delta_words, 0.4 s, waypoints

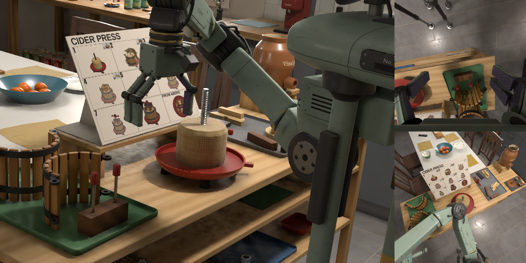R -43 361 1162, 0 100 0, -76 0 -65, 120. Base. Camera 657, 2 31 95, 100 -8 0

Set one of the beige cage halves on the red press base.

R left 43 down 18 away 31 cw 12 close 44 B500500500
